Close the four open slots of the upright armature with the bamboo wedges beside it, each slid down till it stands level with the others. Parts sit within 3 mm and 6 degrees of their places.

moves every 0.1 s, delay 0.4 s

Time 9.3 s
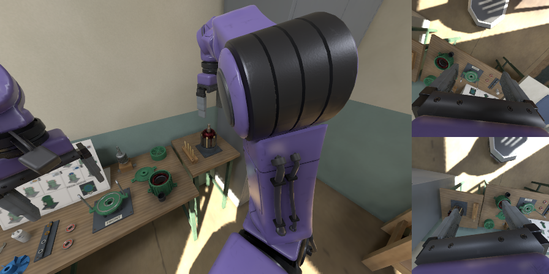C535 R507554367500600500437500422094e517508284 L431565290500600500437500422094e429515207

hold
B504500498
B515500494
B529500488
B542499483
B552499478
R497502504 B559499476
B561499476
B559499476
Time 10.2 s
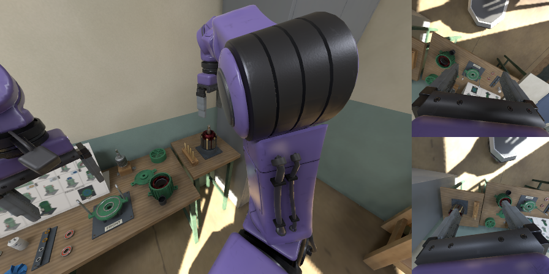C535 R506553367499600501437500422094e517508284 L431564291499600501437500422094e430515206

L502499499 B553499478
B544499481
B533499487
B519500493
hold
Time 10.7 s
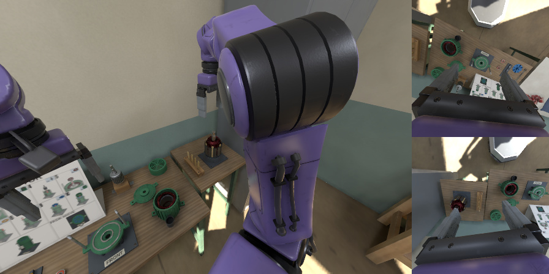C535 R507554367500600500437500422094e519508282 L431565290500600500437500422094e432515204

hold
R503498496 L503498496
hold
hold
hold
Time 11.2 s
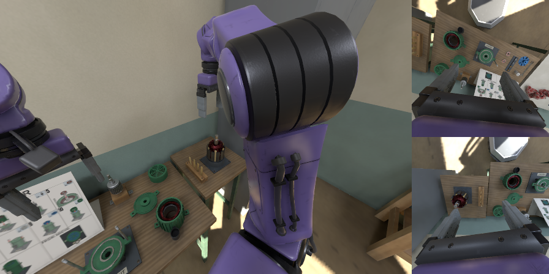C535 R507554366500600500437500422094e517508283 L432565290500600500437500422094e430515206

hold
hold
R499506502500500500484
R495516507500498500469
R490533515500493500500
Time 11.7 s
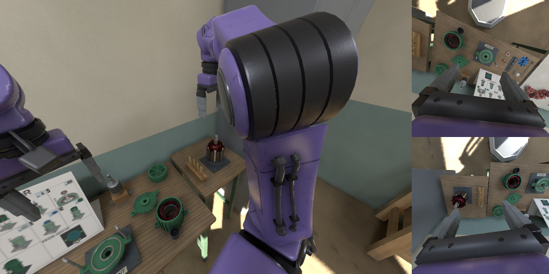C535 R507554366500600500437500422094e517508283 L431565290500600500437500422094e430515206

R487549520500487500484e502502519
R486562522501476501500e512501527
R485570522501466502485e519501533
R487575520501459502500e526502538
R488577517501455502492e534505545
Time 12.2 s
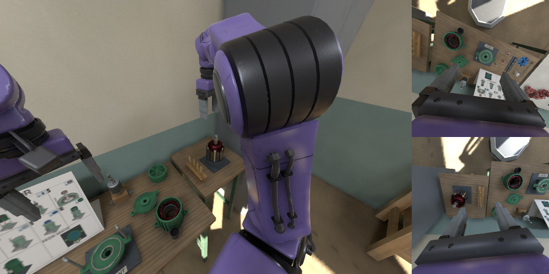C535 R505560369500600500440500420049e516508285 L431565290500600500437500422094e429515207

R489578513501453502500e541510549
R490577510501452503500
R492577507501452503500
R494577505500453503500
R496576503500457503500e521529548
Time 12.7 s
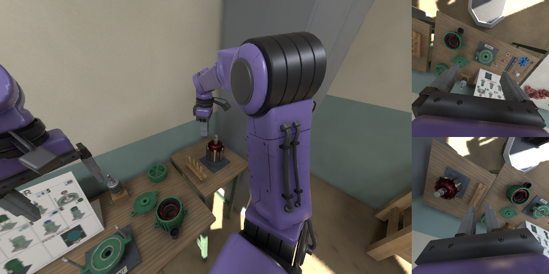C535 R500588377499600499484499401024e523509299 L431565290500600500437500422094e429515207

R497573501500463502500e517531545
R499564501500473502500
R500554500501482501500
R500539500
R500526499
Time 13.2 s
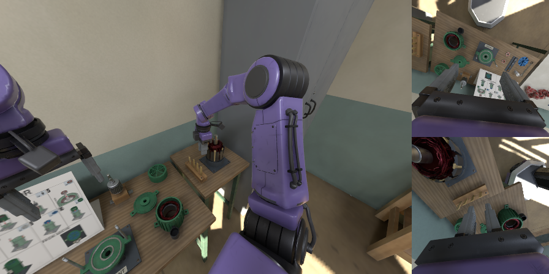C535 R497619380497600497545499411024e534517319 L431565290500600500437500422094e429515207

R499514499
R500507499
hold
hold
hold
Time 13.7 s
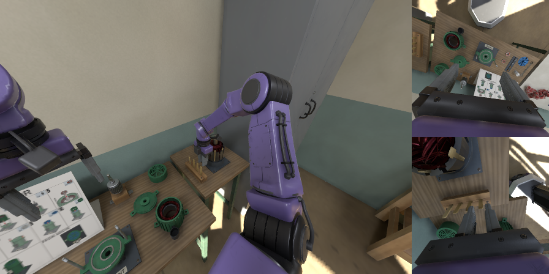C535 R497637380496600497562500422024e536526330 L431565290500600500437500422094e429515206

R500506500
R499512500
R499516500e502511510
R499516500e505512510
R500513500e505509508
R500509500e502506505
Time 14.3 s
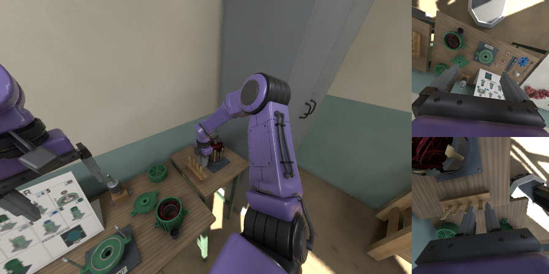C535 R497638380496600497562500422024e536527331 L431565290500600500437500422094e429515207

Re500503503
R500502500500500500476
R500500500
hold
hold
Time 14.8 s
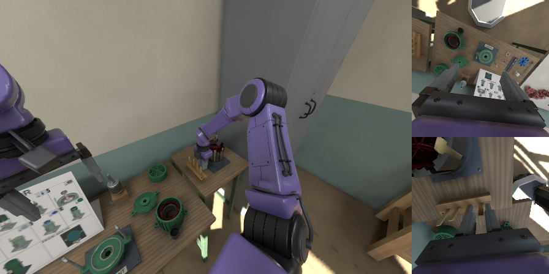C535 R497644380496600497562500422024e536531334 L431565290500600500437500422094e429515206

R500498500
R500492500
R501482500
R502464501500503500500
R503449502500509500500
R506442504500524499500
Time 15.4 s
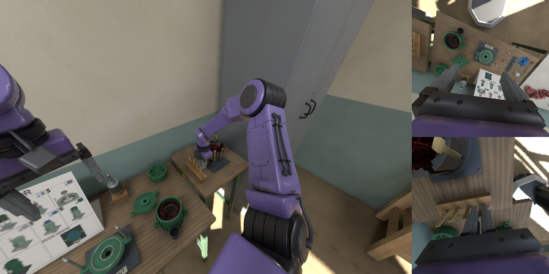C535 R497644380496600497562500422011e537531334 L431565290500600500437500422094e429515207

R509443506500539499500e496473470
R512448509500551498500e489475470
R515453512500557498500e484479473
R519458516500560498500e483484477
R524463518499561499500e488490484
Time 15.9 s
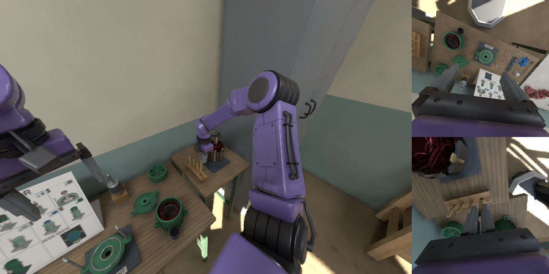C535 R498630381496600498555501416011e540525328 L431565290500600500437500422094e429515207

R528469521499561499500e493495492
R532474523499560499500e495499498
R535483526499560498500e499504506
R537491528499558498500e498508512
R534505525499547498500
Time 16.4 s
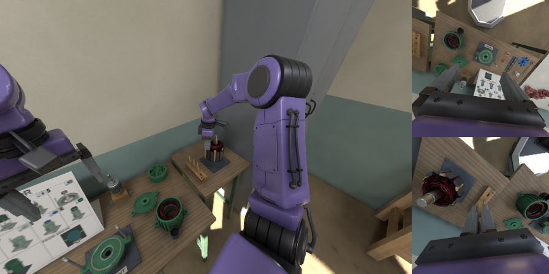C535 R504612386497600501482500402011e535517318 L431565290500600500437500422094e429515207

R528516521499534499500
R518521513500520499500
R510520507
R504513502
hold
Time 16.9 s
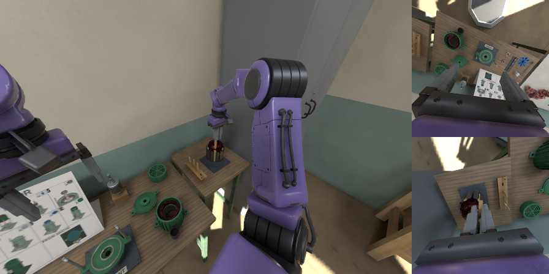C535 R518605396500600500417500444011e534518320 L431565290500600500437500422094e429515207

hold
hold
hold
R499502500
R499503500
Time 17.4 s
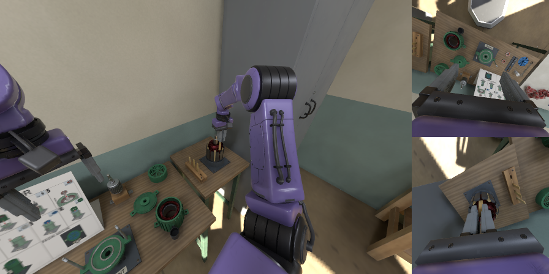C535 R522612399500600500408500460011e533521324 L431565290500600500437500422094e429515206

R499505499
R499506499
R500507499
R500509500
R500512500
R500516500e505506507
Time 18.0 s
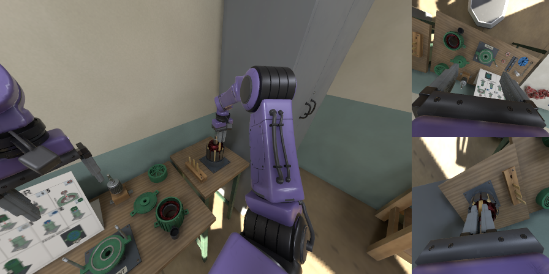C535 R522613399500600500408500460011e533521324 L431565290500600500437500422094e429515207

R500523500e510508510
R500529500
R501533500
R500532500
R500528500
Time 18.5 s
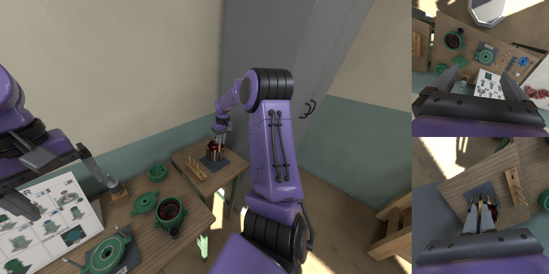C535 R522617399500600500408500460011e534522326 L431565290500600500437500422094e429515207

R500523500
R500516500
R500511500
hold
hold
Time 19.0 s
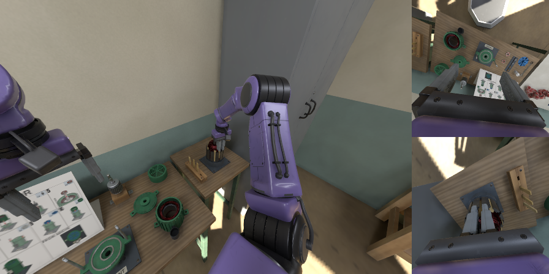C535 R522628399501600500409500460011e536527331 L431565290500600500437500422094e429515206

hold
hold
R500500500500500501510
R500500500500500501505
R500499500
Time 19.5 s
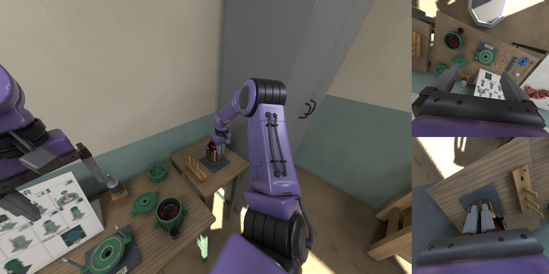C535 R522634399500600500408500460011e536529333 L431565290500600500437500422094e429515206

R500493499500500500500
R500485497500499500500
R498474495500496500500
R493468492500491500508
R483471489501478500500
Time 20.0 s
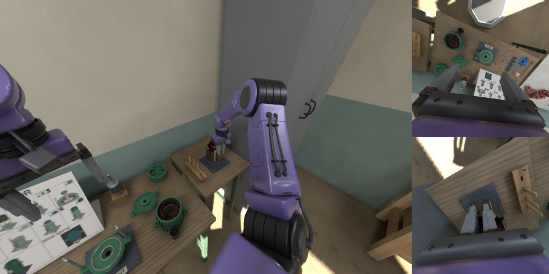C535 R522634399500600500408500460016e536529333 L431565290500600500437500422094e429515207

R474480488501463500500
R468491487501452501500
R466499488501446501500
R466504489501443502500e507504504
R466508489501442502500e506507507
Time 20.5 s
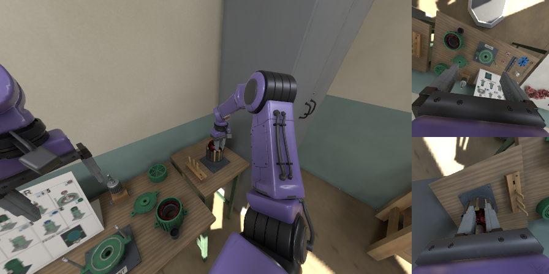C535 R519624397500600501415500447024e537525328 L431565290500600500437500422094e429515207

R467511489500442502500
R468513489500442502500
R469516490500442502500
R471520491500444502500
R475526491500450502500
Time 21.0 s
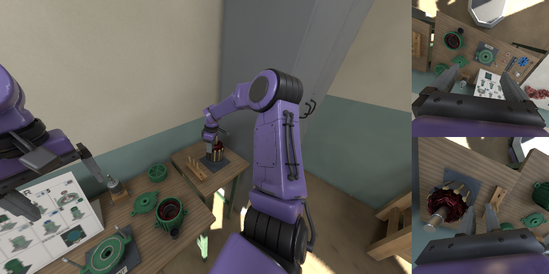C535 R506624392497600501474500403024e540524328 L431565290500600500437500422094e429515207

R479530492500459501500
R486528494500473501500
R492522497500485501500
R497513498
hold
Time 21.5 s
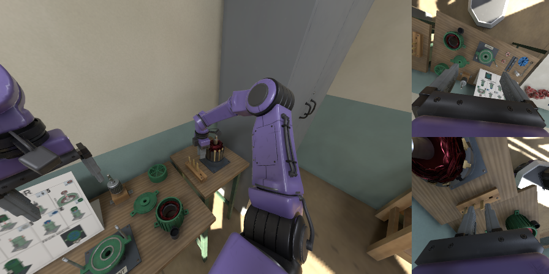C535 R494632388496600497548500412024e541531334 L431565290500600500437500422094e429515207

R500502500
hold
hold
hold
R499505499
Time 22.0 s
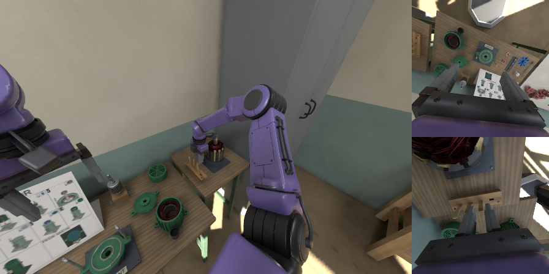C535 R492639387496600497563500422024e540536338 L431565290500600500437500422094e429515206

R499510499
R499513499
R499513499
R499510500
hold
R500503500
R500501500500500500476
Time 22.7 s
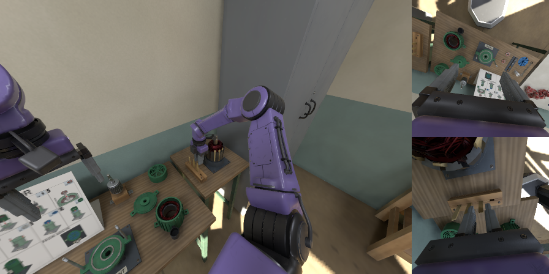C535 R491642387496600497563500422024e540537339 L431565290500600500437500422094e429515207

hold
hold
hold
R500499500
R500492500e498494496
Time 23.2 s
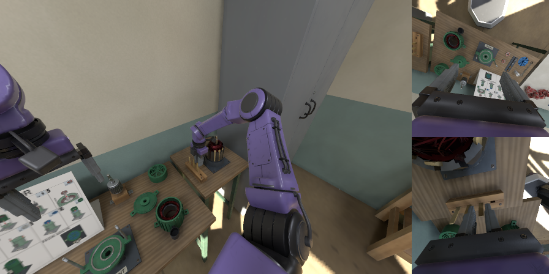C535 R491644387496600496563500422011e539539340 L431565290500600500437500422094e429515207

R501482500
R502463501500501500500
R504445502500503500500
R508430505500508499500
R513423508500514499500
R521422513500521498500
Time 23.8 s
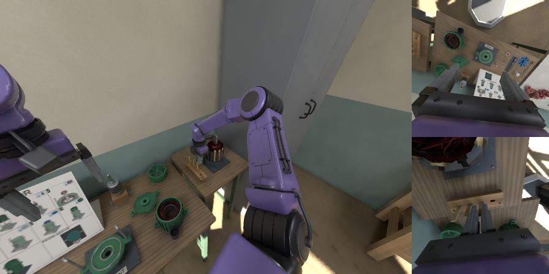C535 R491641387496600497563500422011e539537339 L431565290500600500437500422094e429515206

R530424518500526498500e507476474
R540432524500529498500e505481479
R550442530501530498500
R559459536500531498500
R565477539500530498500
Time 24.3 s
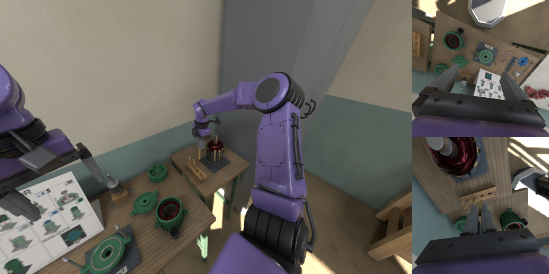C535 R496614390496600498549500413011e544527330 L431565290500600500437500422094e429515207

R564503538500528498500
R558525534500525498500
R542541525500518498500
R527546516501512499500
R513540508501506499500
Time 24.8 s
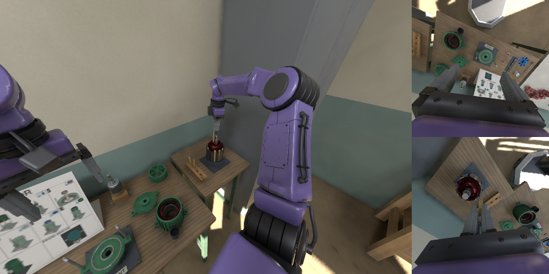C535 R514596402497600499515500401011e547523326 L431565290500600500437500422094e429515207

R505529502e500508507
R501516500
hold
hold
hold
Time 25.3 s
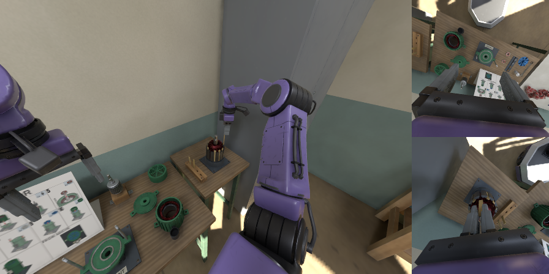C535 R531610411499600500490500401011e551531332 L431565290500600500437500422094e429515206

hold
R500501499
R500502499
R500504499
R500505500
R500506500
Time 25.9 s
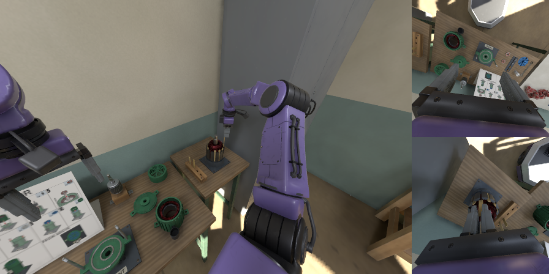C535 R531613411499600500490500401011e550532333 L431565290500600500437500422094e429515207

R500508500
R500511500
R500516500
R500523500
R500529499
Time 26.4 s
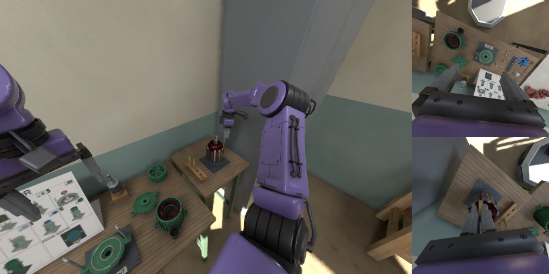C535 R531615411499600500490500401011e550532334 L431565290500600500437500422094e429515207

R500533500
R499532500
R500528500
R500523499
R500516499
